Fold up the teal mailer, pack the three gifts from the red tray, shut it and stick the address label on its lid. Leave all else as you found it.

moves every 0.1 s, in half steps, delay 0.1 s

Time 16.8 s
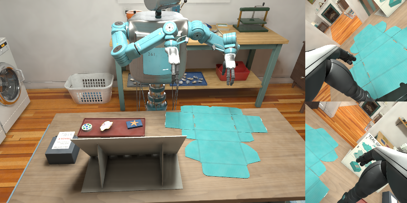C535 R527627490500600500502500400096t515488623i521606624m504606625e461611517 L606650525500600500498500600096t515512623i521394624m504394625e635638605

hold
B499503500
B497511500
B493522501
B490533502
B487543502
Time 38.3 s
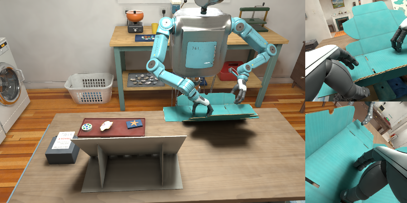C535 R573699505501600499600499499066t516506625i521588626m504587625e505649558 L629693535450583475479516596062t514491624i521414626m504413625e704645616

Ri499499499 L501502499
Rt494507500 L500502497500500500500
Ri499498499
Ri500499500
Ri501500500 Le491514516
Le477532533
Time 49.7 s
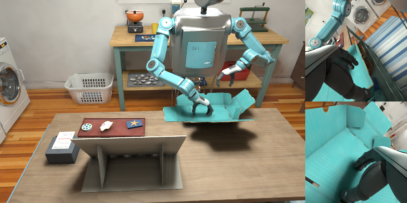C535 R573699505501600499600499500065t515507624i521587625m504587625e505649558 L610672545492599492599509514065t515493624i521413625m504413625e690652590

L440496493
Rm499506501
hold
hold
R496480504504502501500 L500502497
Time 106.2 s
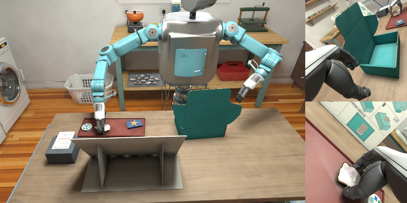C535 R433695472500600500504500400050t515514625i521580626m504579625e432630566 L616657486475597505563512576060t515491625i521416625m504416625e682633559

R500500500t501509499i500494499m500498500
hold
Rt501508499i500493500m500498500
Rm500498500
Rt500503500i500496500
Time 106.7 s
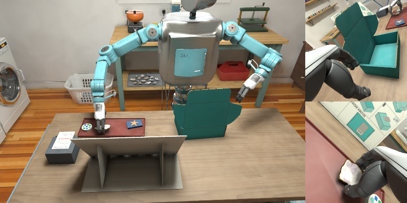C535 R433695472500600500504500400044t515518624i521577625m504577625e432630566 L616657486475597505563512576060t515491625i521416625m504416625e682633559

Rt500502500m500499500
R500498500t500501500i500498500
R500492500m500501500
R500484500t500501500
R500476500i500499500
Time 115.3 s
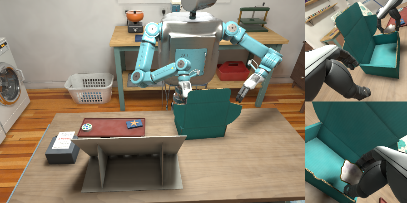C535 R549671486500600500507500400040t515518625i521574626m504573625e485655532 L616657486476597505563512576060t515491625i521416625m504416625e682633559

R596500486500496500500e571470466
R582502487499496499500e565480481
R568508490e555490492
R549520492
R534532493499498499500
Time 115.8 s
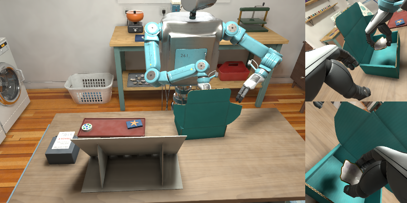C535 R573672482499600500510500400040t515518625i521574626m504573625e504649525 L616657486476597505563512576060t515491625i521416625m504416625e682633559

R518550498
R507564501
R501572501501500499500
R499570499
R499558499
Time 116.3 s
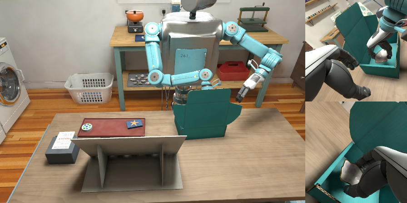C535 R578686482500600500511500401040t515518625i521574626m504573625e507653529 L616657486475597505563512576060t515491625i521416625m504416625e682633559

R500546500
R501532501
R501522501
R500510500
hold
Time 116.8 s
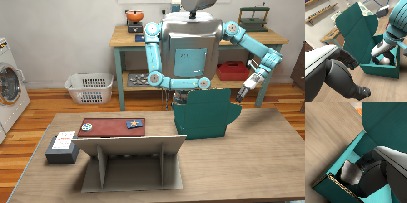C535 R578698482500600501511501401040t515518625i521574626m504573625e507656532 L616657486475597505563512576060t515491625i521416625m504416625e682633559

hold
R500500500i499500500
Ri499500500e497494494
Rt500499500i500501500m500501500
Rt500498500i501501500m500502500
Rt500497500i501502500m500503500
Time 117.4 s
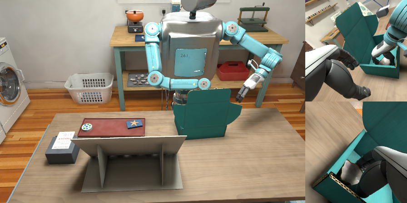C535 R578698482500600500511500401041t515518625i521575626m504573625e506656532 L616657486475597505563512576060t515491625i521416625m504416625e682633559

Rt500497500i500503500m500503500
Rt500494500i500507500m500506500
Rt500490500i500511500m500511500
Ri500510500m500511500
hold
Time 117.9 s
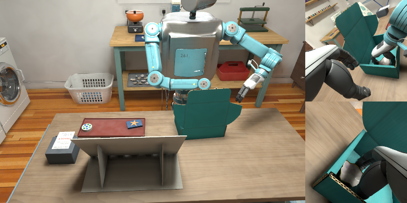C535 R578698482500600500511500401059t515509625i522584626m504583625e506656532 L616657486475597505563512576060t515491625i521416625m504416625e682633559

Rm500503500
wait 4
R500498500
R500496500
R500480500
R500460500
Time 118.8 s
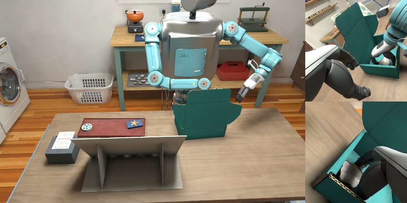C535 R578698482500600500511500401067t515506625i521588626m504588625e506656532 L616657486475597505563512576060t515491624i521416625m504416625e682633559

R500434500
R500414500
R500402500
R492408500
R449442507e460486484
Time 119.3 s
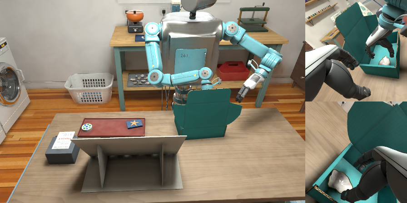C535 R578679482501600500511500401067t515506625i521588626m504588625e507651527 L616657486475597505563512576060t515491625i521416625m504416625e682633559

R403478515e412506502
R379496517e390514517
R375500519e386512527
R376502517e385506534
R377500519e385498543
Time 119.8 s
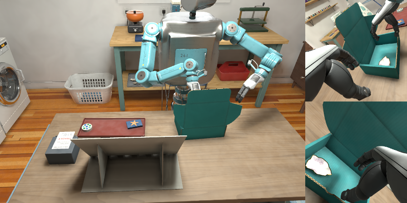C535 R555671485501600500511500401067t515506625i521588626m504588625e486651529 L616657486475597505563512576060t515491625i521416625m504416625e682633559

R376500520e384488550
R376500517501498501500
R376502515
R377502510
R378506503
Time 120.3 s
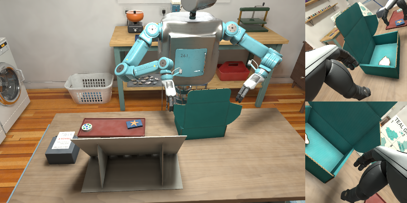C535 R522671490500600500512500401067t515506625i521588626m504588625e455647543 L616657486475597505563512576060t515491625i521416625m504416625e682633559

R378508495
R377512488
R378514483e432412565
R379514482
R379514482
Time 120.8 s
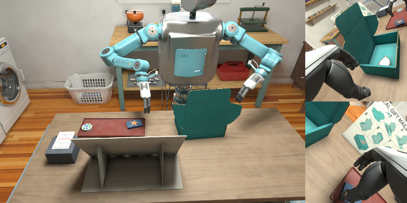C535 R489674488500600501512501401067t515506625i521588626m504588625e432629563 L616657486475597505563512576060t515491624i521416625m504416625e682633559

R379514482
R378514481
R378514481
R379514482499498501500
R378514483
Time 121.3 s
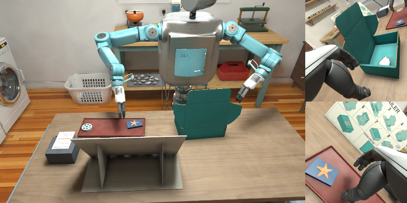C535 R456677483500600501512501401067t515506625i521588626m504588625e426611572 L616657486475597505563512576060t515491625i521416625m504416625e682632560

R378516483
R379516482
R381516480
R388528482
R405538487
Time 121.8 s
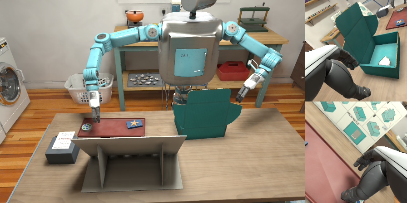C535 R423681478500600500513500401067t515506625i521588626m504588625e426614570 L616657486475597505563512576060t515491624i521416625m504416625e682632559

R446528493
R483510498
hold
hold
R500502500500500500500
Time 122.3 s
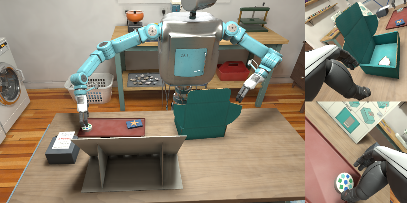C535 R411686476500600500513500401067t515506625i521588626m504588625e430623565 L616657486475597505563512576060t515491624i521416625m504416625e682632559

hold
R499512499t500497500i500502500m500503500
R497532497
R497542497m500502500
R497536497
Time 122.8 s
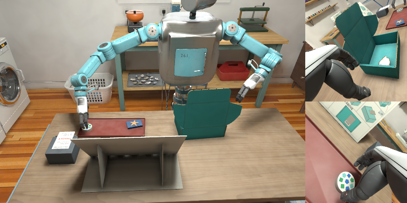C535 R410690476500600500513500401071t515504625i521589626m504590625e431625564 L616657486475597505563512576060t515491624i521416625m504416625e682632559

R499528499
R500526500
R499520501
R500510500
hold
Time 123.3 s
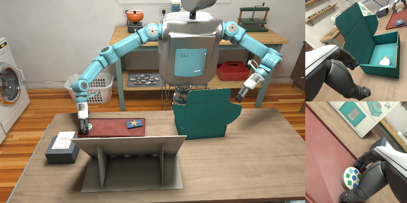C535 R410698476500600500513500401072t515503625i521590626m504590625e433630561 L616657486475597505563512576060t515491625i521416625m504416625e682632559

hold
Rt500502500i500499500m500497500
Rt500504500i500497500m500495500
Rm500495500
Rt500504500i500497500m500495500
Rt500504500i500497500m500495500
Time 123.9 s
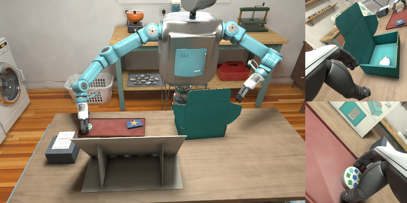C535 R410698476500600500513500401066t515506625i521587626m504586625e433630561 L616657486475597505563512576060t515491624i521416625m504416625e682632559

Rt500504500i500497500m500495500
Rt500504500i500496500m500495500
Rt500504500i500496500m500495500
Rt500504500i500496500m500495500
Rt500504500i500496500m500499500
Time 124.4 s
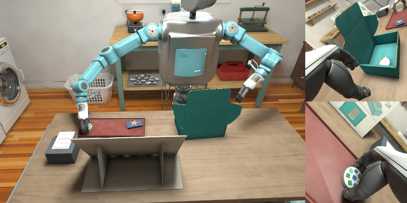C535 R410698476500600500513500401054t515511625i521582626m504579625e433630561 L616657486475597505563512576060t515491625i521416625m504416625e682632559

Rt500499500i500495500
Ri500494500
Rt500501500i500499500
Rt501509499i500497499m500497499
Rt501515499i499494499m500495499
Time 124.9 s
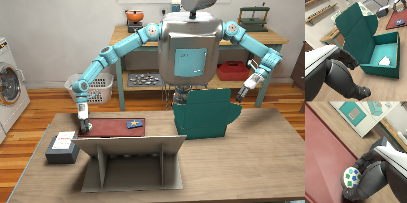C535 R410698476500600500513500401052t515510625i521577626m504578626e433630561 L616657486475597505563512576060t515491625i521416625m504416625e682632559

Rt501518498i499491499m500494499
Ri499490499
Rt501517497i500489498m500493498
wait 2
R500482500
R503460500
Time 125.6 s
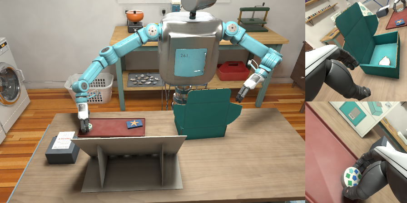C535 R410698476500600500513500401049t515513624i521577625m504577625e433630561 L616657486475597505563512576060t515491624i521416625m504416625e682632559

R520434502500494500500
R547422509500486500500
R581440513500478500500
R608468517501472499500
R621482518501468499500e488460516
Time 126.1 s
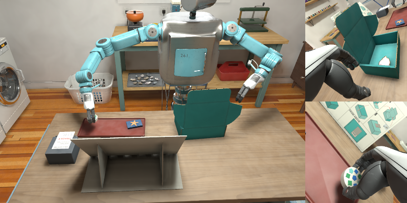C535 R423682478499600500525500403049t516513624i521577625m504577625e428619568 L616657487475597505563512576060t515491625i521416625m504416625e682632559

R624484518500466497500e493474507
R624484518500466497500t500517498m501494499e497488503
R622484519500466500500e501504496
R621482518500466500500e504514493
R624484518500466497500e507522487
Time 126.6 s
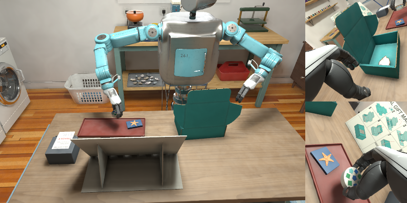C535 R455678483499600500553501415049t515513624i521577625m504577625e426614571 L616657486476597505563512576060t515491625i521416625m504416625e682633559

R624484518500468497500e512536478
R621484518501468499500e518544470
R619482517500466500500
R622484517500466500500
R623486515501468499500
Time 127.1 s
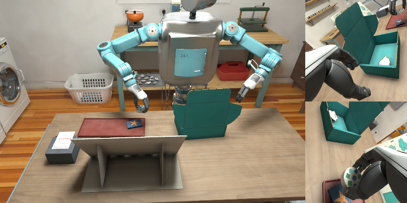C535 R488674488499600500576500435049t515513624i521577625m504577625e430623564 L616657486476597505563512576060t515491625i521416625m504416625e682633559

R622486511500470497500
R622488500500472497500
R621492486500476500500
R620496473500480500500
R618500463499484499500
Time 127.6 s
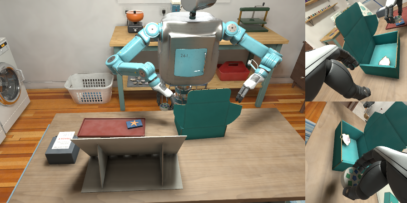C535 R521671488500600500590500457049t515513624i521577625m504577625e445638546 L616657486476597505563512576060t515491625i521416625m504416625e682633559

R616502459499486499500
R615502457500486500500
R616502456500488500500
R616502456499488499500
R616502456499486499500
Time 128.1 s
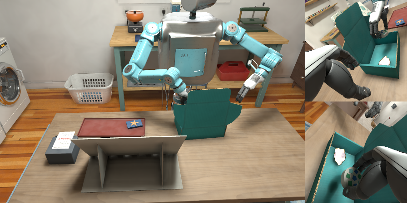C535 R552672476499600501595501469049t515513624i521577625m504577625e472642526 L616657486476597505563512576060t515491625i521416625m504416625e682633559

R608510459499488499500
R566546474499494499500
R521586490499498499500
R497608497
R497604500
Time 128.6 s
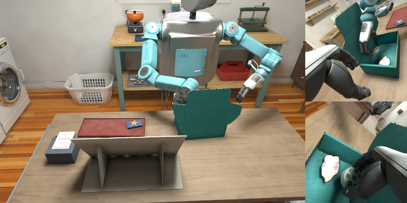C535 R570684469500600501597501476049t515513624i521577625m504577625e494641520 L616657486476597505563512576060t515491624i521416625m504416625e682633559

R499574501
R499540501t502517498m500493499
R499516499
hold
R500500500
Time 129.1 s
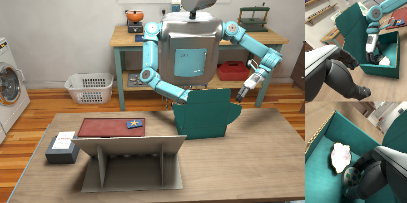C535 R570698469500600500597500476049t515513624i521577625m504577625e497647524 L616657486475597505563512576060t515491625i521416625m504416625e682633559

hold
Rt501513499i499493499m500495499
Rt500504500i500498500m500498500
Rt500499500i500501500m500501500
Rt500499500i500501500
Rt500499500i500502500m500502500
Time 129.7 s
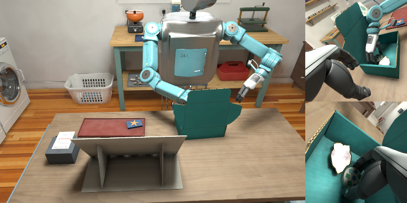C535 R570698470500600500597500476051t515512624i521577625m504578626e497647524 L616657486475597505563512576060t515491624i521416625m504416625e682633559

Rt500498500i500502500m500503500
Rt500495500i500507500m500507500
Rt500494500i500508500m500508500
Rt500497500
hold
hold
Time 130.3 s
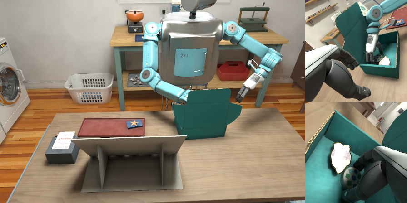C535 R570698469500600500597500476066t515506625i521586625m504586626e497647524 L616657486475597505563512576060t515491625i521416625m504416625e682633559

hold
R500498500
hold
R500496500
R500482500
R500462500
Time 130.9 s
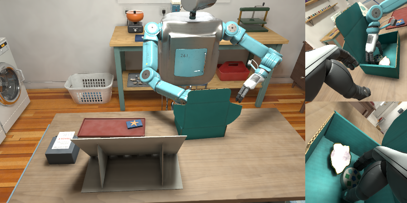C535 R570697470500600500597500476066t515506625i521587625m504587626e497647524 L616657486475597505563512576060t515491625i521416625m504416625e682633559

R500434500
R500412500e482466478
R500402500
R492408503
R451442520500504500500
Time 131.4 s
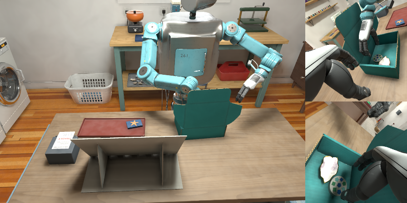C535 R570677470500600500597500476066t515506624i521587625m504587626e493641520 L616657486475597505563512576060t515491625i521416625m504416625e682633559

R408478539500510500500
R385498551501512501500
R384500552503512500500
R385500551503510500500
R385500551501510501500
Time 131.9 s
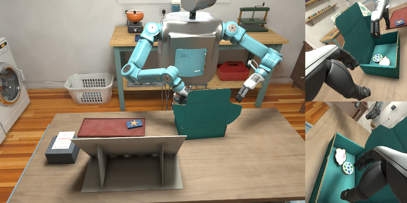C535 R545671481500600500594500467066t515506624i521587625m504587626e470642527 L616657486475597505563512576060t515491625i521416625m504416625e682633559

R382502551501512501500
R382502548501516499500
R381508536501524499500
R379516520501536501500
R381524500501550501500
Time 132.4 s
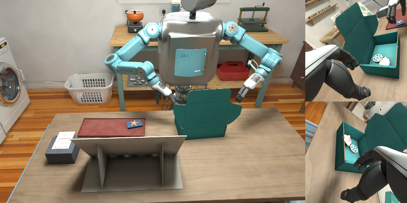C535 R513672492500600499587499451066t515506624i521587625m504587626e443637549 L616657486475597505563512576060t515491625i521416625m504416625e682633559

R386528483501560501500
R392532474501564501500
R399536470500566500500
R406548471500562500500
R419554475499552501500
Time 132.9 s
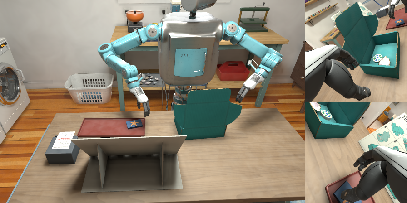C535 R484680487500600500548500412066t515506624i521587625m504587626e431627566 L616657486475597505563512576060t515491625i521416625m504416625e682633559

R451536484499532501500
hold
R500502500
hold
R500504500
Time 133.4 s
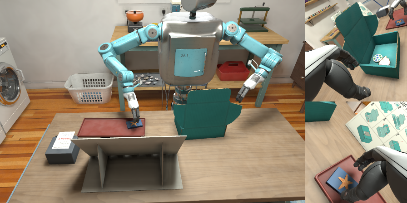C535 R475687484500600500530500405066t515506624i521587625m504587626e430627568 L616657486475597505563512576060t515491625i521416625m504416625e682633559

R501524496
R500544494
R498544496
R499532499
R500526500
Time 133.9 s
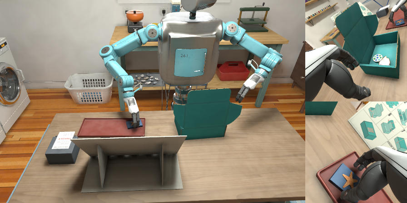C535 R475694483500600500530500405066t515506624i521587625m504587626e432631568 L616657486475597505563512576060t515491625i521416625m504416625e682633559

R500522500e504506496
R503514500
hold
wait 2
Rt500505500i500495500m500495500
hold
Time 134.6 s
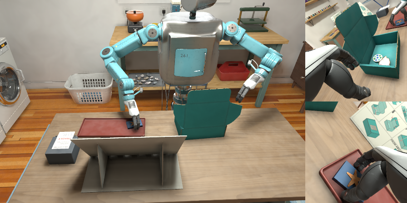C535 R476698483500600500530500405066t515506624i521587625m504587626e433633568 L616657486475597505563512576060t515491625i521416625m504416625e682633559

Rt500505500i500495500m500495500
Rt500504500i500495500m500495500
Rt500504500i500495500m500495500
Rt500504500i500495500m500495500
Rt500501500i500499500m500499500
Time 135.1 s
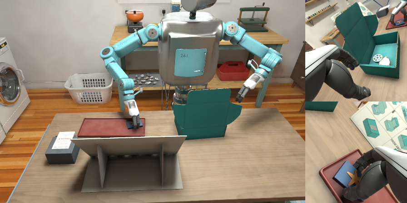C535 R476698483500600500530500405054t515511625i521580625m504580626e433633568 L616657486475597505563512576060t515491624i521416625m504416625e682633559

Rt500507499i500497499m500498499
Rt500514499i499493499m500497499
Rt501517498i499490499m500495499
hold
Rt501517498i500488499m500493499
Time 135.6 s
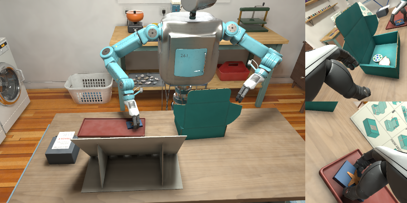C535 R476698483500600500530500405051t515513624i521579625m504579625e433633568 L616657486475597505563512576060t515491624i521416625m504416625e682633559

Rt501516498
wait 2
R500482500
R501462501
R517432505
R536414512
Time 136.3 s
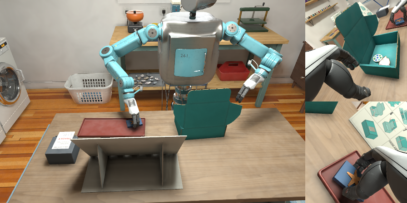C535 R476694483500600500530500405051t515513624i521579626m504579626e432631568 L616657486475597505563512576060t515491624i521416625m504416625e682633559

R567426522
R593448530
R606460534
R608462531501502499500
R611466520
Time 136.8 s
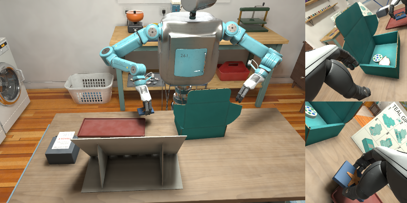C535 R495677490500600500530500405051t515513624i521579626m504579626e434633563 L616657486476597505563512576060t515491624i521416625m504416625e682633559

R613474506
R614486484
R614494467
R611500459500500500500
R609502455500502500500
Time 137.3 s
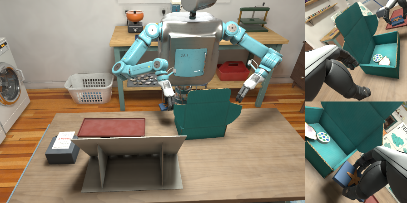C535 R525672489500600500529500404051t515513624i521579626m504579626e457649544 L616657486476597505563512576060t515491625i521416625m504416625e682633559

R609504452e603504438
R602512454
R561548470
R521588490
R499608499
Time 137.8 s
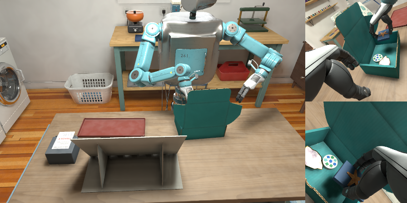C535 R551676478500600501528501404051t515513624i521579626m504579626e481652531 L617657486476597505563512576060t515491624i521416625m504416625e682633559

R496606502
R496576502
R496542502
R497516500
R499506501
